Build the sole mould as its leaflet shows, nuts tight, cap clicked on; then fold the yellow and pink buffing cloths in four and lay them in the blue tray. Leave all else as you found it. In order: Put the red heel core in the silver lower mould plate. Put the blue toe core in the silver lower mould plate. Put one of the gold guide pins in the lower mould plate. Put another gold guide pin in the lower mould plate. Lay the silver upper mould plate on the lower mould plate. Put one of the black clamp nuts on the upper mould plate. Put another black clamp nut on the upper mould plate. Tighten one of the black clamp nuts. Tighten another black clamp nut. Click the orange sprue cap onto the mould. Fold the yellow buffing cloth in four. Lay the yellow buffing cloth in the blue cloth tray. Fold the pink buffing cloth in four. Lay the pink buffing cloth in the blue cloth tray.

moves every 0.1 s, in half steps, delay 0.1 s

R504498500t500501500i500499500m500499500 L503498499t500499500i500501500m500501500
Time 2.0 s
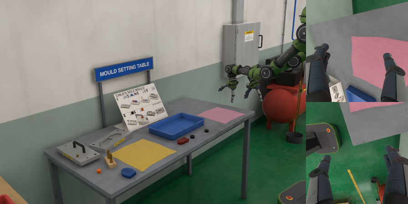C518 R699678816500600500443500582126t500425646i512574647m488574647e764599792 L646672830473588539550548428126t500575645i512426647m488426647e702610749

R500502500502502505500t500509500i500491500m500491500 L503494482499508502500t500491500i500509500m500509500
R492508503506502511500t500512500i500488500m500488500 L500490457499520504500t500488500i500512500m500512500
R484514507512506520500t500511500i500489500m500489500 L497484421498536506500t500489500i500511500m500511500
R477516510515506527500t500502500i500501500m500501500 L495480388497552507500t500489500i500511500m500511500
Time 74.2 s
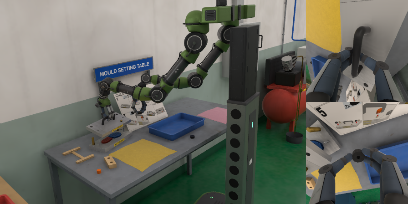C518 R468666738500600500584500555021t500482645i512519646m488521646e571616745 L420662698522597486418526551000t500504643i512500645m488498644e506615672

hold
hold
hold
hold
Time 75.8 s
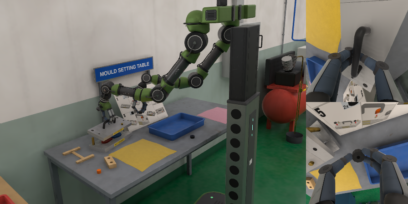C518 R469666738500600500584500555021t500482645i512519646m488521646e571616746 L420670699522596485417526549000t500503643i512500645m488498644e506616673

L503512499
R504496500 L504510501
L504506501
L503502503
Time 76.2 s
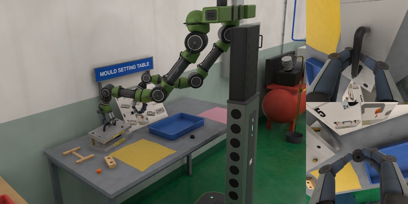C518 R468666738500600500584500555021t500482645i512519646m488521646e571616746 L420675698522596485417526549000t500504643i512500645m488499644e507616672

L499498504
L493496508
Rt500509497m500489496 L487494510
L487494512
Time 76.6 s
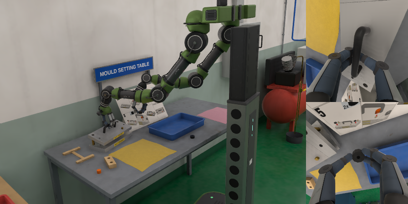C518 R468666738500600500584500555021t500482645i512519646m488521646e571616746 L419677699522596485417527549000t500504643i512500645m488499644e505615673

L490502509
L495512507
L499520504
L501522503
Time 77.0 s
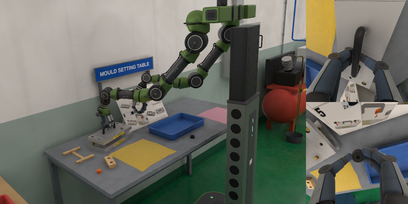C518 R468666738500600500584500555021t500481645i512519646m488520646e571616746 L418680700522596485417527549000t500503642i512500644m488499644e503613674

L501520503
L502514501
hold
L502494501
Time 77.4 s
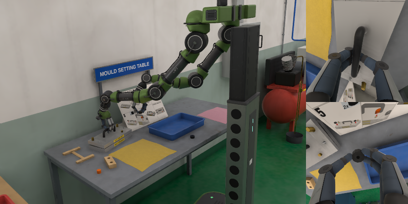C518 R468666738500600500584500555021t500481645i512519646m488520646e571616746 L417686700522596485417526549000t500503642i512500644m488499644e502612674

hold
hold
hold
L506498500t500488494i500509496m500508496
Lt500499500i500501500m500501500
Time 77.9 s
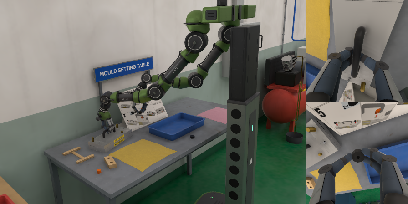C518 R468666738500600500584500554021t500481645i512519646m488520646e571616746 L417686700522596485417526549000t500503643i512500644m488499644e502612674

L506498500t500501500i500499500m500498500
Lt500508500i500491500m500492500
Lt500518501i500484500m500483501
Lt500530501i500477501m500476502
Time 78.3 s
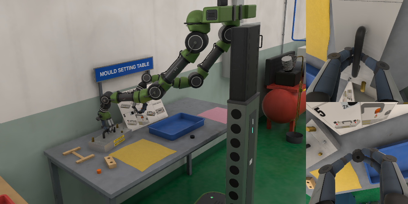C518 R469666738500600500584500555021t500481645i512519646m488520646e571616746 L417686700522597486417526549000t500509643i512496645m488495644e502612674

Lt500523502i500477502m500478502
Lt500511501m500485501
hold
Li500496500
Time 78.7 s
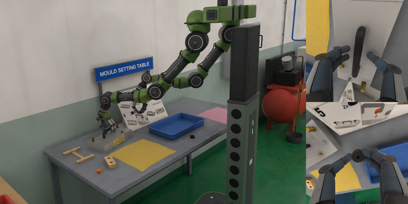C518 R469666738500600500584500555021t500481645i512519646m488520646e570616746 L417686700522597486417526549044t500533646i512472647m488471647e502612674

hold
hold
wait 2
R506500500500490500500
R513506501500472500500
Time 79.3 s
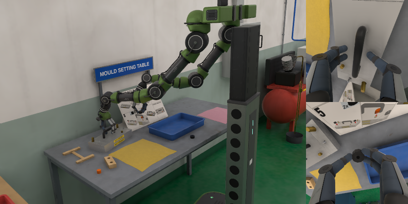C518 R469666738500600500584500555021t500481645i512519646m488520646e570616746 L417687700522597486417526549046t500532646i512469647m488470647e502612674

R520512504500450500500 L503482499
R527518507500428500500 L503456499
R532520511500414500500 L504420501
R534520511500404500500 L504388501
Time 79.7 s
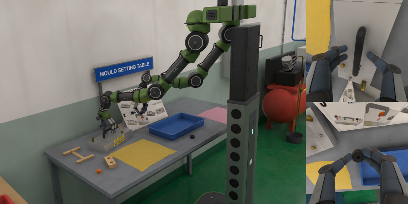C518 R472668739500600501564499577021t500481645i512519646m488520646e570615748 L417683700522597486417526549046t500532646i512469647m488470647e503613674

R535520516504402501500 L504366501
R537518521507400505500 L504356500
R537518526510400508500 L520360499500502500500
R536516527511400511500 L548372500500506500500
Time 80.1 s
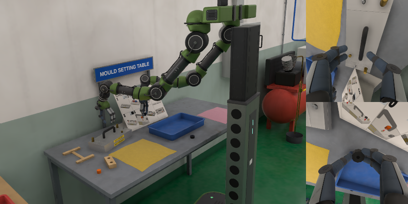C518 R477672742498600503514497599021t500481645i512519646m488520646e568613750 L417662700521597486417525549046t500532646i512469647m488470647e503613674

R536518529512402513500 L584402499502520501500
R534522529509402514500 L618440500501538503500
R531526525509402514500 L640472500503554503500
R528530522508402512500 L651490500503562503500
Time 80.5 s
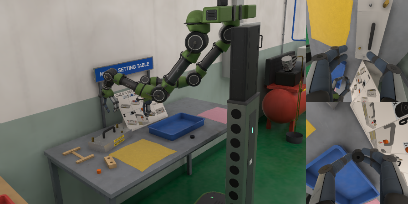C518 R482676747487599505459490591021t500481645i512519646m488520646e569614750 L431647700517597484423524560046t500532646i512469647m488470647e514621672

R522534515512404513500 L653498500506566502500
R518538509514404519500 L653502500506566502500
R513538505517404517500 L653502500506566500500
R509536504519404507500 L653502500506566500500
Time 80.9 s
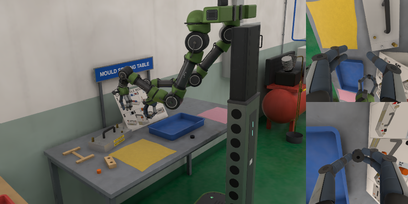C518 R485682749476597502419479555021t500481645i512519646m488520646e571616749 L455646700508598482449520584046t500532646i512469647m488470647e533630667

R504530500516410493500 L651500500506566500500
R501526498513420477500 L646500500506564500500
R500524500511424472500 L643502499507564498500
R504526501513420477500 L643502499507564498500
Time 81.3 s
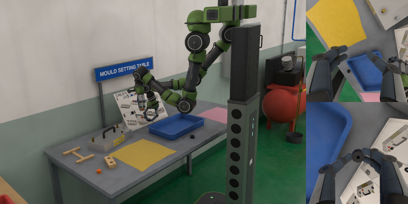C518 R485687749480598499402480507021t500481645i512519646m488520646e562608747 L479646700501599484483516597046t500532646i512469647m488470647e550634660

R509530504513410488500 L647502498509564499500
R517530507512404496500 L652502498512562503500
R528524517511402500500 L655504499514562501500
R542512534509400499500 L655512499511562500500
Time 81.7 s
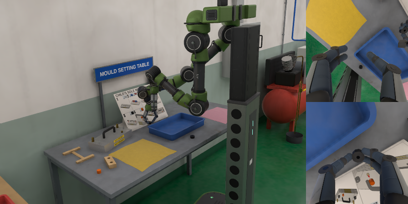C518 R486693750489599498410489457021t500481645i512519646m488520646e560607744 L502646699495599489518511598046t500532646i512469647m488470647e569634651

R555496552505400498500 L648524501508566497500
R565480564505400493500 L642544500501568492500
R571468571506400491500 L631562500497572490500
R573462572507400492500 L621580499499570491500
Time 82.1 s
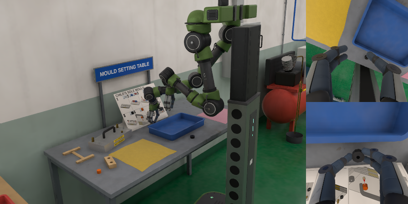C518 R495692758492600495448492415021t500481645i512519646m488520646e577620745 L526651699493600495553508584046t500532646i512469647m488470647e583630637

R575460571509402493500 L610594499501568492500
R574458568511402494500 L602606498504566491500
R567462563510410496500 L593614498506566491500
R557468553508426497500 L587616498506564491500
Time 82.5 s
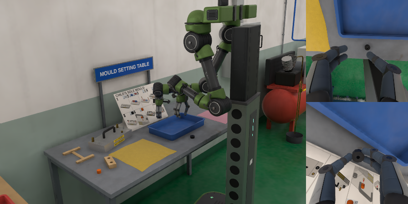C518 R507686770498600497501497400021t500481645i512519646m488520646e596629747 L544667699496600497582505557046t500532646i512469647m488470647e585625624

R540478540507446498500 L576608498503558493500
R523486522 L564588497502548494500
R512494509503486499500 L544562498501534496500
L527534498501520498500
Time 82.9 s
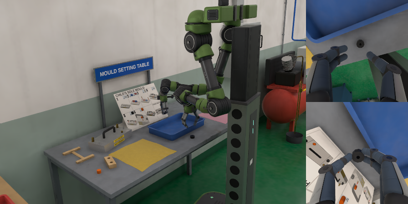C518 R513682776500600500530500405021t500481645i512519646m488520646e604632747 L556684699499600500596501528046t500532646i512469647m488470647e580624618

L513516499
hold
hold
hold
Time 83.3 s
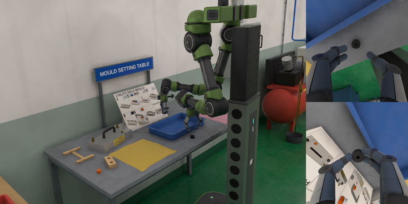C518 R513682776500600500531500405021t500481645i512519646m488520646e604632747 L558687699500600500597500522046t500532646i512469647m488470647e579624618

hold
hold
hold
L500502500
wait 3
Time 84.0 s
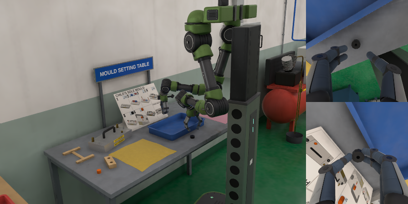C518 R513682776500600500531500405021t500481645i512519646m488520646e604632747 L558687699500600500597500523046t500532646i512469647m488470647e579624618

L500518500
L497538503
L497556503
L497562503
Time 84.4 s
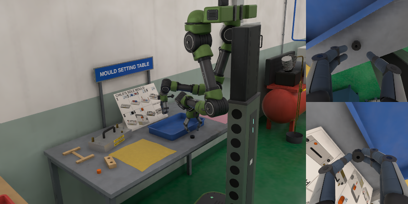C518 R513682776500600500531500405021t500481645i512519646m488520646e604632747 L557692699500600500597500523046t500532646i512469647m488470647e579625619

L499558502
L499548502
L502530501
L503516499
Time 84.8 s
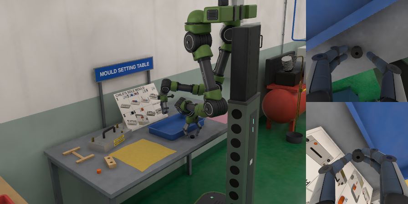C518 R513682776500600500531500405021t500481645i512519646m488520646e604632747 L557701700500600500597500522046t500532646i512469647m488470647e578626621

hold
hold
Ri500491496m500491497
hold
hold
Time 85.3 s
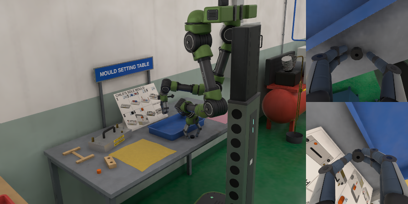C518 R513682776500600500531500405021t500481645i512519645m488520646e604632747 L557701700500600500597500522046t500532646i512469647m488469647e578626621

Rt500508498i500493498m500492498 Lt500495500i500505500m500505500
Rt500507498i500494498m500494498 L505502498
hold
L503502497500500500500t500494500i500505500m500505500
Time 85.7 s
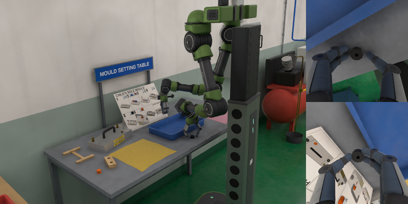C518 R513682776500600500531500405022t500481645i512519645m488520646e604632747 L557701700500600500597500523040t500530646i512472647m488473647e578626621

Li500505500m500505500
R500498500 Lt500494500i500505500m500505500
Lt500494499i500505500m500505500
Lt500494499i500505500m500505500
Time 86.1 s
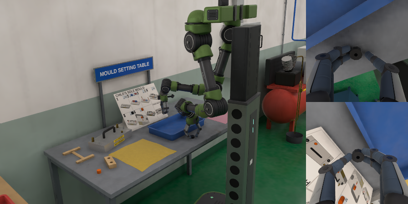C518 R513682776500600500531500405022t500481645i512519645m488520646e604631747 L557701700501600500597499523032t500527646i512477647m488478647e578626621

Lt500494499i500505500m500505500
Lt500495500i500505500m500505500
Lt500501500i500505500m500499500
L504498500t500499500i500501500m500501500
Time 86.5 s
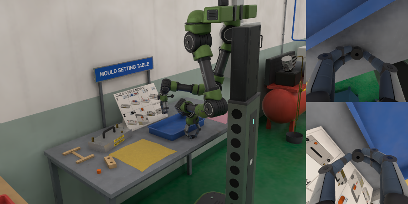C518 R513682776500600500531500405022t500481645i512519645m488520646e604631747 L557701699500600500597500523025t500523646i512480647m488481647e578626621

L502478501t500494498i500504498m500505498
L495450502500496500500t500489496i500508497m500509497
L473418509500480500500t500486495i500510496m500511496
L449402514500458500500
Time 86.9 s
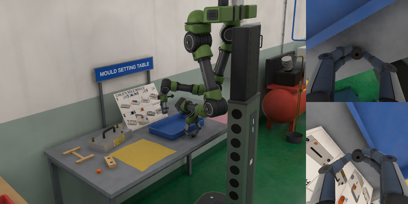C518 R513682776500600500531500405022t500481645i512519645m488520646e604631747 L556697700500600500597500524022t500521645i512481646m488482646e579625621

L422398523500440500500t500489496
L405406527500428500500
Ri500495499 L390426534500422500500
L378450536500420500500
